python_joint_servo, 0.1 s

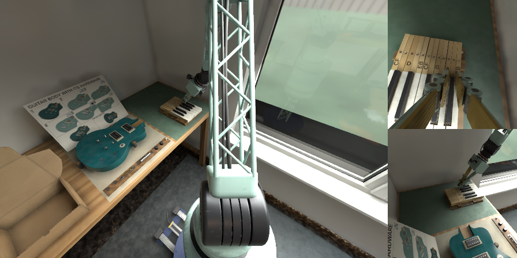R joints 53 42 116 -82 -25 34, 637 -568 926, 57 -6 -82, -3 -100 6, 16. Torso joints 146. Base. Camera 28 145 1577, 42 -56 -72, -80 -60 0
arm.servo_j([0.924, 0.739, 2.023, -1.427, -0.437, 0.596])
arm.gripper.move(0.016)
torso.move(0.146)
base.move(0.000, 0.000, 0.000)

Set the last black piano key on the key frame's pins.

arm.servo_j([0.924, 0.730, 2.023, -1.446, -0.435, 0.618])
arm.gripper.move(0.024)
